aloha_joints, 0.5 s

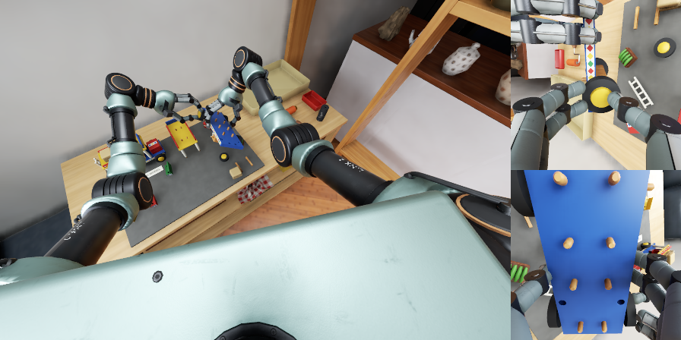R joints 54 -14 46 30 -107 -82, 599 30 1005, -24 56 -79, -12 79 60, 81, tips 0 -55 145, 12 44 146, -12 43 147. L joints 45 6 62 55 -95 -65, 660 108 1024, 12 -77 -63, -25 59 -77, 23, tips 0 22 146, 12 -20 147, -12 -17 146. Torso joints 770. Base. Camera 118 -12 1511, 45 -10 -89, -21 -98 0
[0.780, 0.099, 1.075, 0.961, -1.664, -1.129, 0.18, 0.000, 0.022, 0.146, 0.012, -0.020, 0.147, -0.012, -0.017, 0.146, 0.948, -0.244, 0.804, 0.524, -1.861, -1.438, 0.64, 0.000, -0.055, 0.145, 0.012, 0.044, 0.146, -0.012, 0.043, 0.147, 0.770, 0.000, 0.000, 0.000]

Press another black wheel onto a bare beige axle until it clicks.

[0.798, 0.130, 1.067, 0.987, -1.677, -1.124, 0.29, 0.000, 0.030, 0.146, 0.012, -0.023, 0.147, -0.012, -0.024, 0.146, 0.951, -0.250, 0.807, 0.540, -1.856, -1.464, 0.52, 0.000, -0.005, 0.134, 0.012, 0.014, 0.141, -0.012, 0.014, 0.141, 0.770, 0.000, 0.000, 0.000]
